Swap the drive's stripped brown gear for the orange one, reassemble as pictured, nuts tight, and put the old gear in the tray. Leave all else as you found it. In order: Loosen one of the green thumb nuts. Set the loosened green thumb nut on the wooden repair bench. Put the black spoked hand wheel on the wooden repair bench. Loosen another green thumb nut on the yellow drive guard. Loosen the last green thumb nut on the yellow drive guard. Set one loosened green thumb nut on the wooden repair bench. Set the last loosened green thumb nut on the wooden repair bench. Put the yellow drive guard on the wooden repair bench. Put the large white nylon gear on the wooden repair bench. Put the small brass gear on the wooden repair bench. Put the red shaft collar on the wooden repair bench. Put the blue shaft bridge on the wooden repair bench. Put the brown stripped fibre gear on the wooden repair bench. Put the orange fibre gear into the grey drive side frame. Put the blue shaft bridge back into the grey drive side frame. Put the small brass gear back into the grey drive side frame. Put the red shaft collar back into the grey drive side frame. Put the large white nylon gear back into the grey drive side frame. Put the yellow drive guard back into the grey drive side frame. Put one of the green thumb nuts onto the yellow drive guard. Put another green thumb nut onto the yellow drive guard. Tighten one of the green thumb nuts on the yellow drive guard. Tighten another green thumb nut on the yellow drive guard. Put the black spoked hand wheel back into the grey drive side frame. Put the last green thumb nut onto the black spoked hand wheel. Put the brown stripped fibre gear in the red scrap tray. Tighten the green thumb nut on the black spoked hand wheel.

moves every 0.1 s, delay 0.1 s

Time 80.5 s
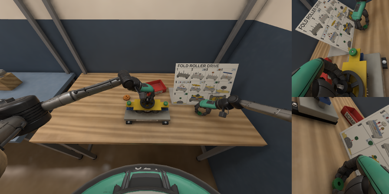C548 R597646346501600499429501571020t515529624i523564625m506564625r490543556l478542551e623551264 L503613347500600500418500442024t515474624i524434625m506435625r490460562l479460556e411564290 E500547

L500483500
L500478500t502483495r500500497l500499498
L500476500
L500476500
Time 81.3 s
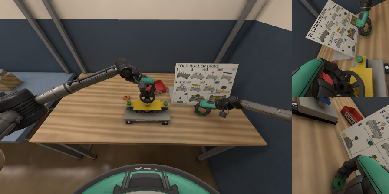C548 R597646346501600499429501571020t515529624i523564625m506564625r490543556l478542551e623551264 L503600347500600501418500442024t515474624i524435625m506435625r490460557l478459552e410559292 E500547

hold
L496498501
L488496502500499500500r500498499
L479496503
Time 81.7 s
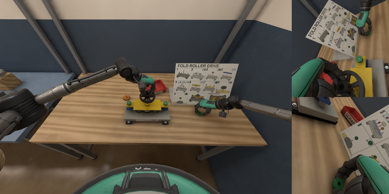C548 R597646346501600499429501571020t515529624i523564625m506564625r490543556l478542551e623551264 L503599347500600500418500442024t515474624i524435625m506435625r490459556l478458551e410559292 E500547

L472497503500498500500
L466500505500498500500
L460504506499498500500
L455509507500498500500e476494480
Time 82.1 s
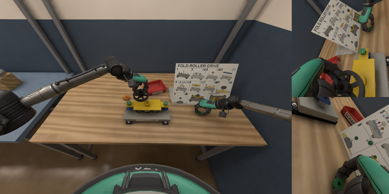C548 R597646346501600499429501571020t515529624i523564625m506564625r490543556l478542551e623551264 L492598348500600501420500440024t515474624i524435625m506435625r490457556l478458551e403558287 E500547

L451513507500497500500e475493477
L449517507500497500500
L448518508500497500500
L450520508499497500500
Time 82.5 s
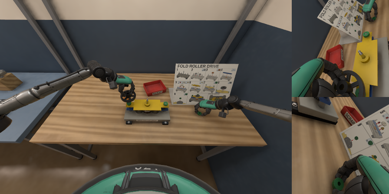C548 R597647347501600499429501571020t515529624i523564625m506564625r490543556l478542551e622551264 L472604351500600501422501437024t515474624i524435625m506435625r490457556l478458551e393556278 E500547

L452522507499497500500
L454527507500497500500
L455531506
L457532506500497500500
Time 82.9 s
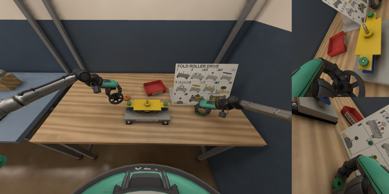C548 R597647347501600499429501571020t515529624i523564625m506564625r490543556l478542551e622551264 L451614354500600500425500434024t515474624i524435625m506435625r490457556l478458551e387556270 E500547

L458532506500497500500
L461531506500497500500
L464528506501497500500e500505498
L470527505e502505500
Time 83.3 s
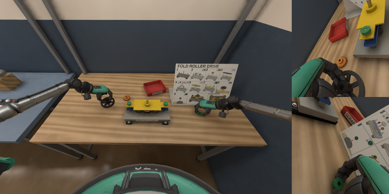C548 R597647347501600499429501571020t515529624i523564625m506564625r490543556l478542551e622551264 L434627357501600500427500431024t515474624i524435625m506435625r490457556l478458551e386559266 E500547

L477527503500498501500
L487525501
L495523501500499500500
L499519500
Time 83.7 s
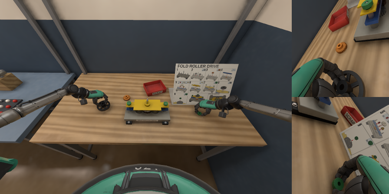C548 R597647347501600499429501571020t515529624i523564625m506564625r490543556l478542551e623551264 L424639358500600500429500429024t515474624i524435625m506435625r490457556l478458551e388562267 E500547

Rt501516496i499490497m501495499 L500514500
L500508500
hold
hold
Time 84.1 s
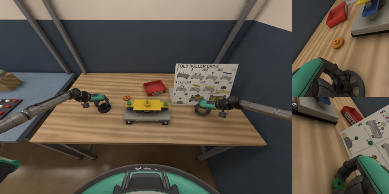C548 R597647347501600499429501571020t514529624i523564625m507564625r490543556l478542551e622551264 L423645359501600500430501429024t516474624i524435625m506435625r490457556l478458551e390565268 E500547

R500499500t501512497i499492498m500495499 Lt501487497i498508498m500505498
R500498500t501504499i500497499m500498499 L500499500t500496499i499503499m500502499
R500498500t500499500i500501500m500501500 Lt500501500i500499500m500499500
R500497500t500499500i500502500 L500498500t500501500m500499500
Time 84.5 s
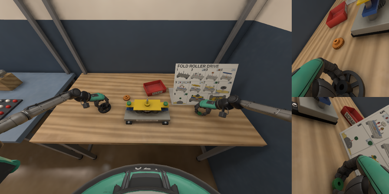C548 R597646347501600499429501571021t514529624i524564625m507565626r490543556l478542551e623551264 L423645359500600500430500429025t515474624i524434625m506435625r490457556l478458551e390565268 E500547

R500492500t500498500i499502500m500502500 L500492500t500501500i500498500m500498500
R499484500t500498500i499502500m500503500 L501484499t500502500i500498500m500498500
R494476500500498500500t501494500i500505500m500506500r500499501l500499501 L506475498500503500500t500505500i500493500m500494500r500501501l500501501
R488471500500495500500t501494500i500506500m500506500r500497503 L514471496500505500500m500494500r500501502
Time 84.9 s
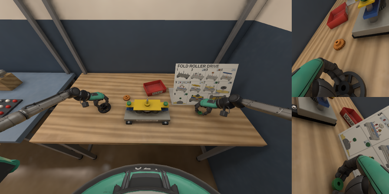C548 R597643346501600499429501571026t514526625i523567625m507567626r490543556l478542551e623549262 L423642358500600500430500429029t515476624i524432625m506433625r490457556l478458551e389563267 E500547

R475471500500494501500r500498506l501498505 L526470494500507500500t500503500m500495500r500502506l501502505
R463473500500494501500i500502500l501499503 L536471492500508500500r500501504l501501504
R454475501500493500500m499501500l501499506e499491507 L542470490500508500500l501502506
R450474501500492500500r500500502 L545468489500508500500r500502503l500501504e500491507
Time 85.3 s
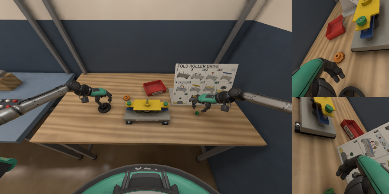C548 R587631346500600499424501565037t515521625i523573625m507573626r490540561l478540555e625545261 L433630356500600501423501436039t515480624i524426625m506426625r490459560l479460554e387560267 E500547

R449474501500492500500r500500502l500499504 L546468489500509500500r500502503l500501504e503492511
R449473500500493500500r500500502l500500502 L545468490500509500500r500501503
R449474500500493501500r500500502 L543476489499508500500r500500502
R450475501500493501500r500500502 L542482491499507500500
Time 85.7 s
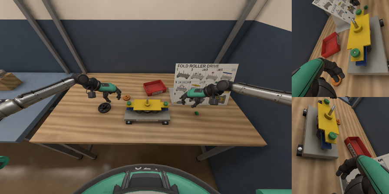C548 R566620346501600500417501556037t515520625i523573625m506573626r490540564l478539559e623542266 L452617352500600501416500446040t515481624i524426625m506426625r490461564l478461559e387556270 E500547

R454479501500493500500 L538491491500507500500r500499502
R457483500500494500500 L534496492500506500500
R461490500500494500500 L528500493500505500500
R465496500500495500500e487498519 L522502495500503500500
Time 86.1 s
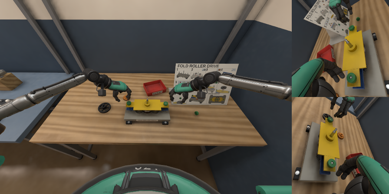C548 R547612346501600500412501548038t515520625i523573625m506573626r490540566l478539559e619541274 L469612348499600500411500454040t515481624i524426625m506426625r490460566l478461559e392558276 E500547

R472500500500496500500e488499516 L513502497500502499500
R477501500500497501500e490499513
R487501499e494501507
hold
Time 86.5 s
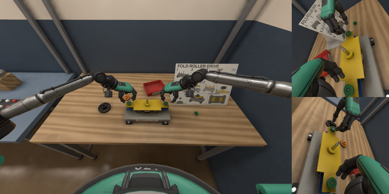C548 R534611346501600500409501542038t515520625i523573625m506573626r490540566l478539559e613541281 L475612347500600500409500457040t515481624i524426625m506426625r490460566l478461559e395560278 E500547

R500499500
hold
R500501500 L500501500
R500509500 L500509500t500495500i499503500m500502500r500500499
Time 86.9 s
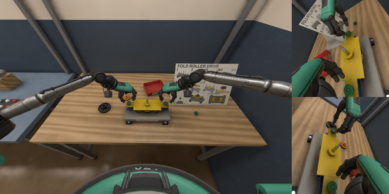C548 R533611347500600500409500542038t515520625i523573625m506573626r490540566l478539559e613541282 L475612347500600500410500457040t515481624i524426625m506426625r490460566l478461559e394560278 E500547

R500518500501500500500 L500517500t500499500i500501500m501501500r499500500
R501520500 L500518500t500494500i499503500m500502500r500500499
R501514501 L500513500t500501500i500499500m500500501r500500501
R500507500 L500507499
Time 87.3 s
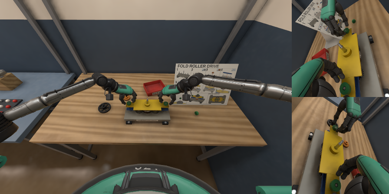C548 R533617347500600500409500542038t515520625i523573625m506573626r490540566l478539559e612544282 L475618347500600500409500458035t515478624i524428625m506428625r490460566l478461559e395562278 E500547

Li500499500m500499500
hold
hold
R500500500t500503500i500497500m500496500 Lt500497500i500503500m500503500
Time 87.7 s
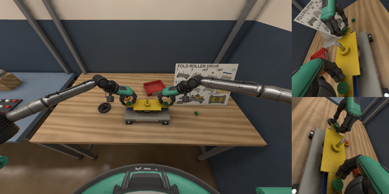C548 R533619347500600500409500542038t515520625i523573625m506573626r490540566l478539559e612545283 L475620347500600500410500457037t515479624i523427625m506427625r490460566l478461560e396562278 E500547

Rt500506500i500495500m500494500 Lt500495500i500505500m500505500
hold
Rt500505500i500495500m500494500 Lt500496500i500505500m500505500
Rt500505500i500495500m500494500 Lt500496500i500505500m500505500
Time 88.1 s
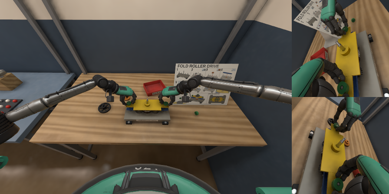C548 R533619347500600501409500542027t515526625i523568625m506568626r490540566l478539559e612545283 L475620347500600500410500457028t515475624i523432625m506432625r490460566l478461560e395562278 E500547

Rt500505500i500495500m500494500 L500500500t500499500i500505500m500505500
Rt501500500i500497500m500494500 Lt500501500i500505500m500505500
Rt501508498i500496499m500496498 Lt500494499i500503499m500502499r500500499
Rt502522493i499490497m500490495r500500498l501500498 Lt502479494i499508497m500508496r500500497l501499498
Rt504535486i498484494m499485492r500500497 L499500500t504466487i498514494m500513493
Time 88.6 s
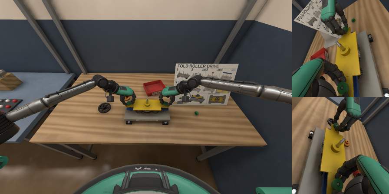C548 R533619347500600501409500542022t515527625i524564626m506563626r490540566l478539559e612545283 L475620347500600500409500457023t515474624i524436625m506436625r490460566l478461559e396562278 E500547

Rt504537484i497483493m499483491l501500497 Lt504464485i497517494m499515493r500500497l501500497
R500499500500497500500i497482493m499482491r500500497 L500499500500497500500t504465485i497517494m499516493r500500497l500500498
R500499500500494500500t505536484r500500497l500500498 L501499500500493500500r500500497l500500498
R499499500500489500500i497481493l500500498 L501499501500489500500r500500497l501500498
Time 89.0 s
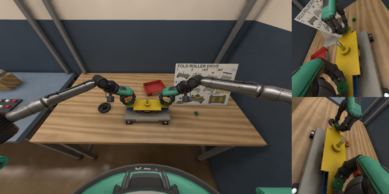C548 R533619347500600500408500540018t514529624i524564625m505562625r490540562l479539556e612545283 L474620347500600500411500455019t515471624i524437625m505437625r490460562l479461556e395562278 E500547

R499499500500485501500m500483492r500500497l500500498 L500499500500485500500r500500497l501499498e496496498
R500499500500483500500 L500500500500483501500
R500499500500482500500r500501497l500501498 L500499500500481500500r500499497l500500498
R499499500500480500500 L500499500500480500500l500500498
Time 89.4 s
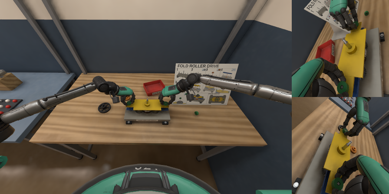C548 R533619347500600501402500519018t516529624i524564625m506562625r490540559l479540554e610547284 L475620347499600500422500437019t515471624i524437625m506437625r490460559l479460554e394561277 E500547

R499499499499478500500e488503511 L500500500500478500500
R500499499499476500500r500501498l500501498 L500499501500476500500
R500499499500477500500 L500499501501476500500r499499499l500499499
R500499499500485500500 L500499501501484500500
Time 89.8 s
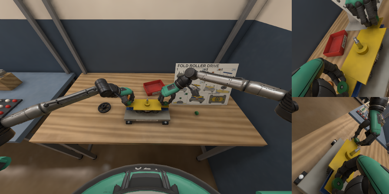C548 R533618347500600500401500487018t516529624i524564625m506562625r490541557l478541552e605549288 L475619347500600500447500415019t515471624i524437625m506438625r490459557l479460552e394563275 E500547

R500499499500494500500t502535484r499502499
Lr500499499l500499499
hold
R500499500500497500500 L500499501500497501500
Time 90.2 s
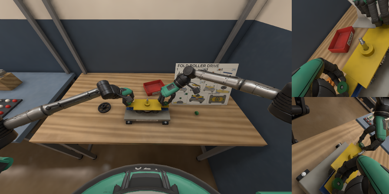C548 R533618347500600501403500477018t515529624i524564625m506562625r490543556l478541551e602550290 L475619347500600500455501411019t515471624i524437625m506438625r490458556l478458551e395565275 E500547

R500499500500482500500t502533486i497483494m500484493 L500499500500482501500t503468487i498516495m500513494r500499500
R500499500500465499500t502531487m500485493e471501520 L500500500500465500500t503469488i498515495
R500499500499456499500t502530488i498484494 L500500501500455500500t503470488m500512494
R500499500499454500500m499485493 L500499500500453500500t503471489i497514495m500512495
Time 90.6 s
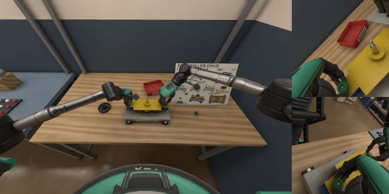C548 R533619347500600501416500446019t515529624i523564625m507562626r490543556l478541551e596550294 L474620347500600500487500401019t515471624i525437625m506437625r490457556l478458551e397568276 E500547

R501499500500454500500t502529489e458497520 L500499500500453501500i497513495e536518517
R501499500500453499500i497485495m499486493 L501499500499453501500t503472489
R501499500500453499500 L501499500499452501500
R501498500500457499500t502528489 L501499500500453501500
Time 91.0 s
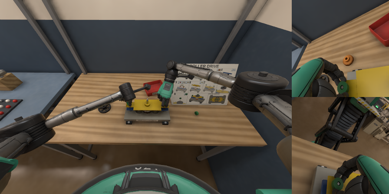C548 R533619347500600500468500405019t515529624i525564625m506562626r490543556l478541551e579550303 L475620347501600500552500415019t515471624i524437625m507437625r490457556l478458551e411576282 E500547

R501498501500473499500 L502499500499459501500m499512495e534497520
L502500500499465501500e517465535
R501499501500498500500 L501499500499471501500e509452537
L500499500499482501500e506468522
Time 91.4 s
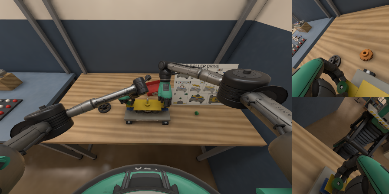C548 R533619347500600500500500400019t515530624i524564625m506563626r490543556l478541551e571550305 L475620347500600501590500456019t514471624i524437625m506436625r490457556l478458551e424574291 E500547

L500499500499493500500
hold
L500499500499500500500
Rt502520494i498489497m500489496 Lt503481494i498509497m500509496
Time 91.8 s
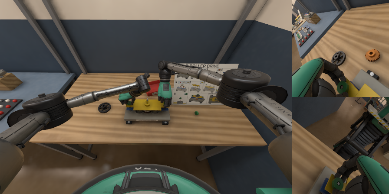C548 R533619347500600500501500400019t515530624i524564625m506563626r490543556l478541551e570550305 L475620347500600501594500466019t514471624i524437625m506437625r490457556l478458551e426566296 E500547

R501499500501502500500t500506499i499497499m500497499 L500499500500501500500t501494499i499503499m500503499e499496502
R501498500501504500500t500499500i500501500m500501500 L500499500500502500500t500501500i500499500m500499500e497492503
R501496500500506500500t500499500i500501500m500501500 L500496500500504500500t500501500i500499500m500499500e495490503
R501493500500508500500t500499500i500502500m500502500 L500493500499508500500t500501500i500498500m500498500e493490502
